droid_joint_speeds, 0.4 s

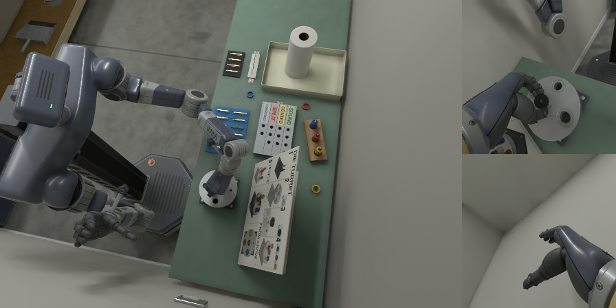R joints 8 29 12 141 1 -12 6, 350 -304 557, 82 -26 50, -52 -1 85, 96, tips 15 -12 123, 21 106 124, 4 106 125, -13 107 122, -28 104 102. L joints 2 70 -52 54 87 -96 -73, 501 -49 99, 0 0 -100, 50 87 1, 30, tips 15 -24 124, 24 -69 125, 7 -70 125, -10 -42 57, -22 -41 51. Torso joints 573. Base. Camera 680 -303 1271, -12 32 -94, 98 20 -6

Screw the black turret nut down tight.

[0.00, -0.02, 0.00, 0.00, 0.00, 0.02, 0.00, 0.00, 0.000, 0.000, 0.000, 0.000, 0.000, 0.000, 0.000, 0.000, 0.000, 0.000, 0.000, 0.000, 0.000, 0.000, 0.000, 0.41, -0.36, -0.14, 1.06, -0.82, 0.64, 2.01, 0.61, -0.001, 0.010, 0.000, 0.000, -0.008, 0.000, 0.000, -0.008, 0.001, 0.000, 0.000, 0.005, -0.001, -0.001, 0.004, 0.003, 0.000, 0.000, 0.000]
